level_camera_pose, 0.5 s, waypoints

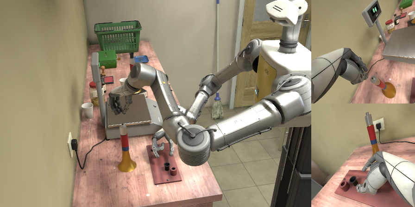R 7 883 1096, 14 60 -79, -98 -1 -19, 30, tips 13 19 134, 16 82 135, 7 47 81, -11 43 72. L -166 636 1089, -6 100 3, 87 7 -48, 3, tips 17 -42 133, 25 -60 135, 7 -62 135, -11 -62 132. Base. Camera 941, -2 49 87, 100 4 0
R502721524514560421402499481030t500500500i500500500m500500500r500500500 L459659522494600503587507452003t500500500i500500500m500500500r500500500 B500500500

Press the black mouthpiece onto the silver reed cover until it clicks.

R503727517514560421402499481023t500504499i500497500r500500499 L459659522494600503587507452006t499502501i500499501m500501500
